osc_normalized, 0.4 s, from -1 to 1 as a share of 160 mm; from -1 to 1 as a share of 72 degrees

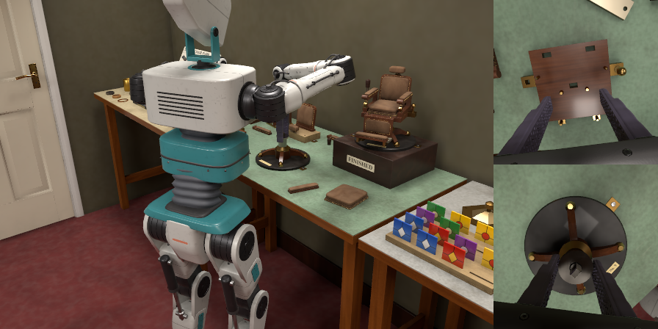R 461 -83 100, 0 1 -100, -100 -10 0, 52. L 624 310 77, 0 0 -100, -93 36 0, 76. Base. Camera -1134 -848 753, 79 46 -40, 49 -87 -4

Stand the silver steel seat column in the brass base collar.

[0.000, 0.000, 0.000, 0.000, 0.000, 0.000, 0.35, 0.017, -0.005, -0.205, 0.000, 0.000, 0.000, -0.18, 0.000, 0.000, 0.000]
